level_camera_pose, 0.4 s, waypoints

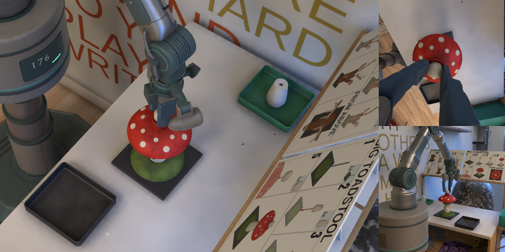R 33 1101 718, -1 100 0, 38 0 -93, 30. Camera 1317, 7 84 54, 100 -8 0
R508775430499600500538500407030

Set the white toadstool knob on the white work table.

R511775432499600501596501473020
